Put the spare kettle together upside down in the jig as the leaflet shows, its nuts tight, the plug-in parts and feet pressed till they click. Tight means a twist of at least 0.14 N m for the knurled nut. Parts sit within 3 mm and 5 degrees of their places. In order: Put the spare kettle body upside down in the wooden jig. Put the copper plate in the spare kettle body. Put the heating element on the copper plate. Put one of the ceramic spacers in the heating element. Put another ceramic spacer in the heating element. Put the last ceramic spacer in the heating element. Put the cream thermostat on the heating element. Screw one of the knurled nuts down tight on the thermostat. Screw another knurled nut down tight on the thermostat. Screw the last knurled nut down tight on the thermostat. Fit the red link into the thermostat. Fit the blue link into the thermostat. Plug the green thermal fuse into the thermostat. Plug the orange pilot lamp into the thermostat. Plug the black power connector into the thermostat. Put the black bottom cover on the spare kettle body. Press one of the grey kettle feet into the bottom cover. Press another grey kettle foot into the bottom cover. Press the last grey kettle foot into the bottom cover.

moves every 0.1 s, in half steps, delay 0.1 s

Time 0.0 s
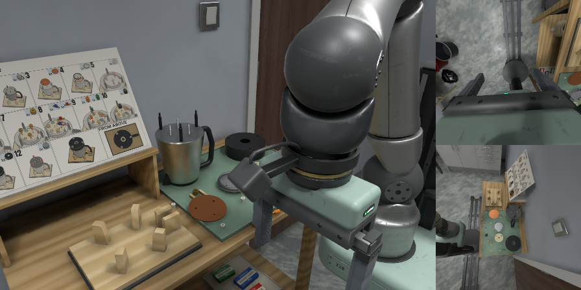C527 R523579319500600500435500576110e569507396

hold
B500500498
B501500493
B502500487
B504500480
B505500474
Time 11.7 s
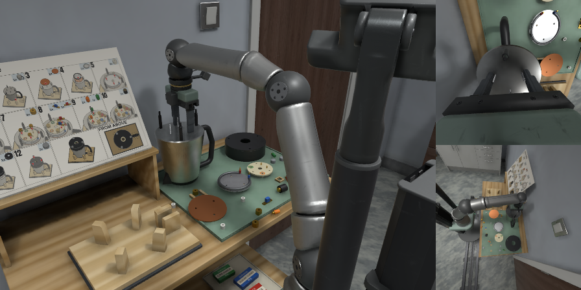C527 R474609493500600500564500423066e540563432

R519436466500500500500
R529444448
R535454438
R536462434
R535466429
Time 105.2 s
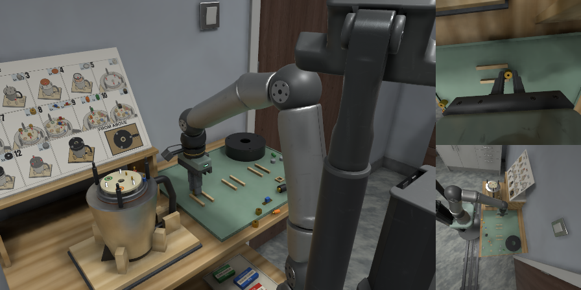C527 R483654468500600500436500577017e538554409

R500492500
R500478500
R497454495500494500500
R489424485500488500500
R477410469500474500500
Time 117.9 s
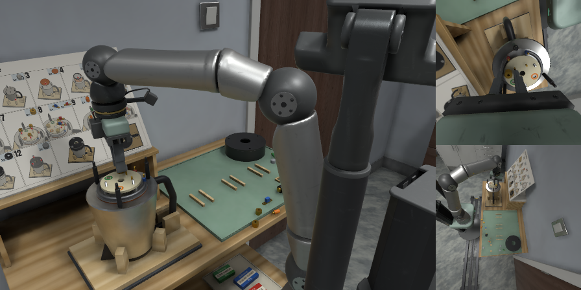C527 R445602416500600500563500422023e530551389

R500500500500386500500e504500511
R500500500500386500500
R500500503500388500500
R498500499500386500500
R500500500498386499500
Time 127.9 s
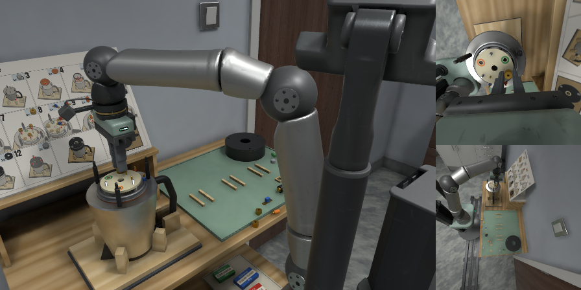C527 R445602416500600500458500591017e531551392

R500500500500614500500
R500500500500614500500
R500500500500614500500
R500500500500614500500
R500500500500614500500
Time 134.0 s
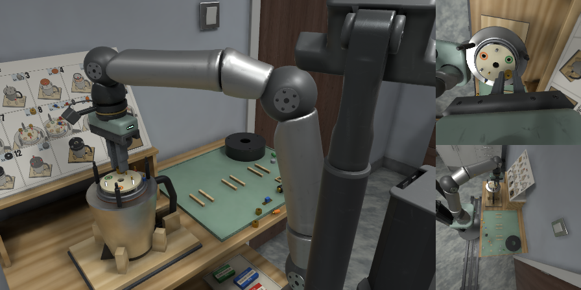C527 R445602416500600500435500576017e532551393

R500500500501610498500
R500500500500610500500
R500500500500612500500
R500500500500612500500
R500500500500610500500
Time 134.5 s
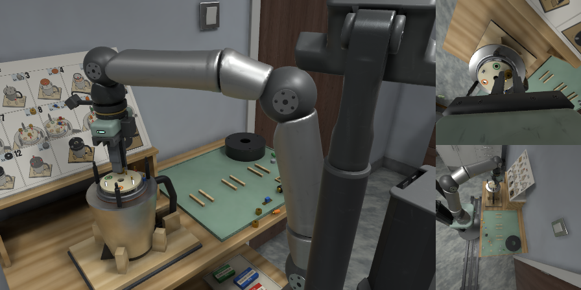C527 R445602416500600500535500594017e531551392

R500500500500610500500
R500500500500612500500
R500500500501612498500
R500500500500612500500
R500500500500612500500
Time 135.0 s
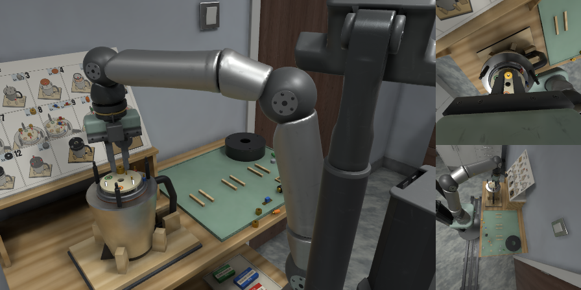C527 R445602416500600500599500514016e531551390

R500500500500612500500
R500500500500612500500
R500500500500612500500
R500500500500604500500
R500500500500564500500
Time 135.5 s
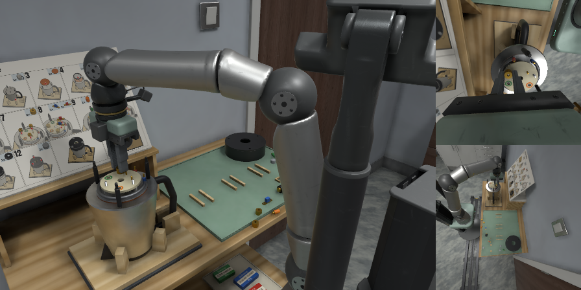C527 R445602416500600499562500422017e530551389

R500500500500522500500
hold
hold
R500500500501544498500
R500500500501582498500
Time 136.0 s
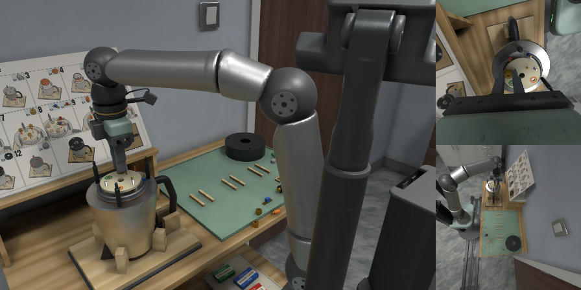C527 R445602416500600500543500410017e530551389

R500500500500558500500
R500500500500520500500
hold
hold
R500500500500500500512
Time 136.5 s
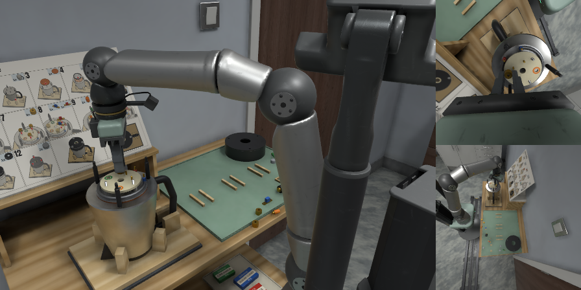C527 R445602416501600500518500402017e530551389

hold
hold
hold
R500498500
R500486500
R502472501500498500500
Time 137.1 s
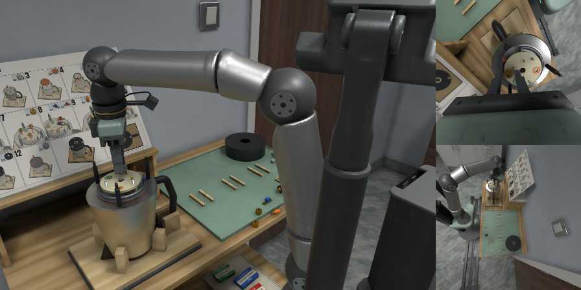C527 R445600416501600500518500402029e530551389

R508456512500486500500
R518450529500472500500
R529476543500454500500
R537512555500440500500
R544532559500434500500
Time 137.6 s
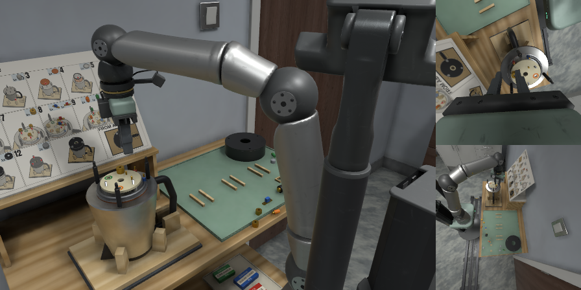C527 R450594426500600500550500413029e532550390

R547536556500434500500
R555538550500434500500
R564542542500432500500
R579544528500432500500
R591548520500434500500
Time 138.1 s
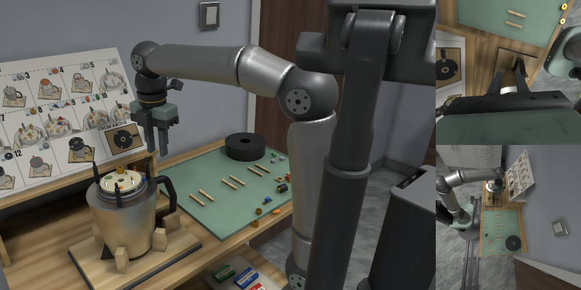C527 R470607439500600500594500467029e541549386

R600552513500434500500
R605554507500434500500
R607552505501434498500
R605552507501432498500e536502452
R605552507498432499500
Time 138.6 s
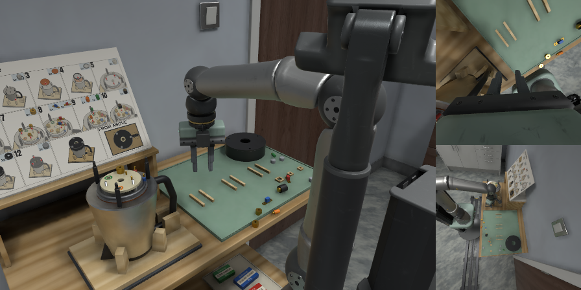C527 R496621441500600500597500524029e554548372

R608554506498434499500
R608554506501434498500
R604554505501434498500
R587558504501444498500
R565560504500458500500
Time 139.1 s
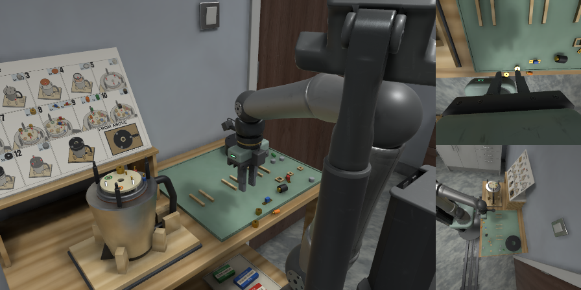C527 R525637442500600500566500575029e562550365

R537548503498476499500
R513534503500492497500
R503518500
R500504500
hold
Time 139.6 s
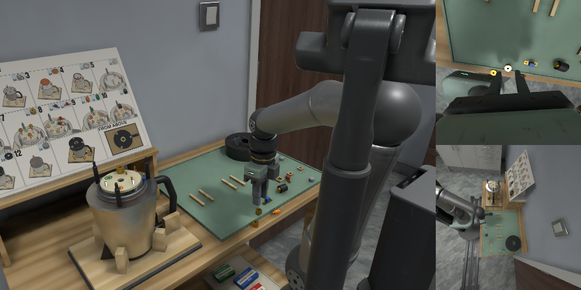C527 R530645442500600500558500582029e561549366

hold
R500510500
R498520499
R498530499502500501500
R498536499
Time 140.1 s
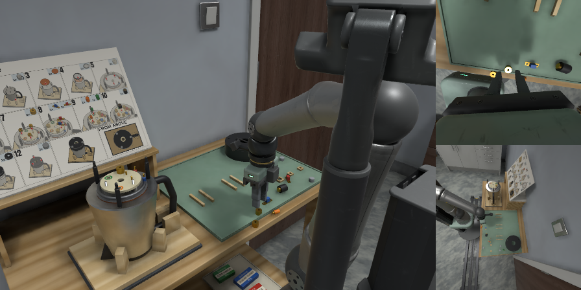C527 R529649442500600500558500581029e560549368

R500532500
R500520500
R500510500
hold
hold
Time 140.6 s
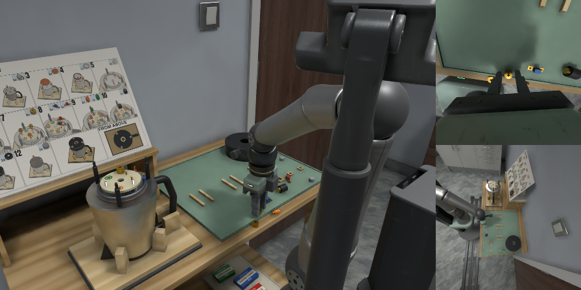C527 R529654442500600500558500581029e559549370

hold
R500498500500500500471
hold
R500500500
hold
R500492500
R500478500
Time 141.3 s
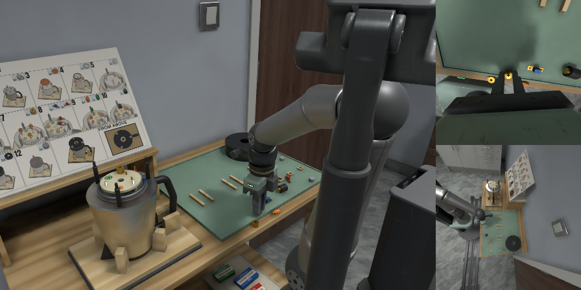C527 R529653442500600500558500581017e559549370

R494452498500494500500
R481424497500486500500
R457410492500472500500
R428412485498454499500
R409418482498440499500
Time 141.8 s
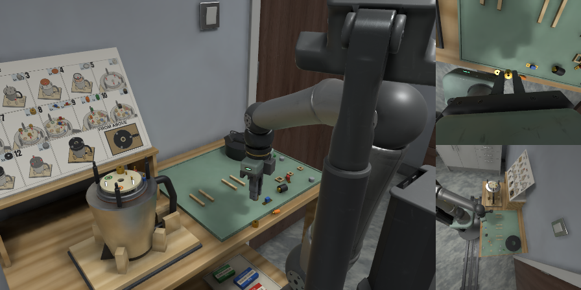C527 R522635441500600501544499590017e564550365

R401424483499434502500
R399424482499434502500
R399424479500434500500
R399424479500434500500
R399424482499434502500
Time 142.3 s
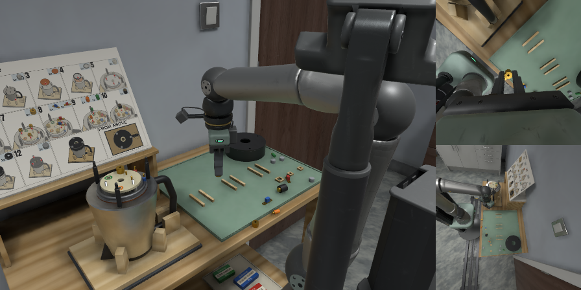C527 R495613436500600501483499598017e558548373

R401424483499434502500
R401424480500434500500
R402428479500434500500
R403432477500432500500
R411444471499430502500
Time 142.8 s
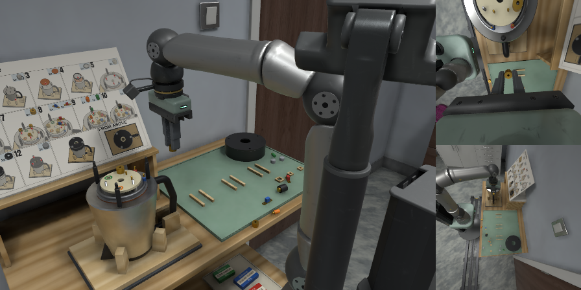C527 R468592430500600500427500568017e542548384

R422464462499430502500
R436484452500430500500
R445498442500430500500
R453508438500430500500
R458514435500430500500
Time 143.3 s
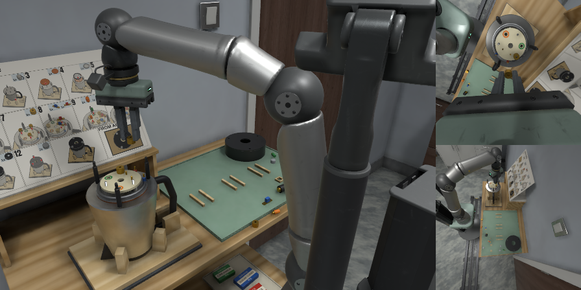C527 R449585417500600500400500507017e531550387

R463526436499434502500
R468542443499442502500
R476548461500460500500
R489542482500482500500
R498526496
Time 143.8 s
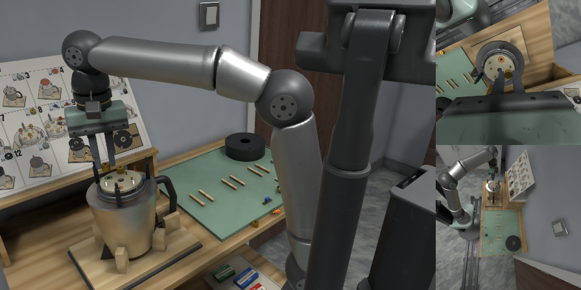C527 R441595403501600500410501457017e528551386

R500510500
R500502500500500500500
hold
hold
R499502502
R497506503500500503500
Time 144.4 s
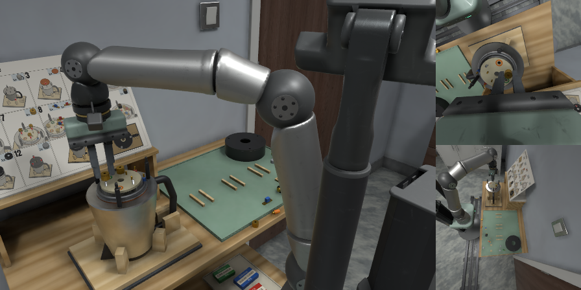C527 R440598403500600500410500456017e529551386

R497508503
R499508502500500500500
R500510500
R500512500
R500510500
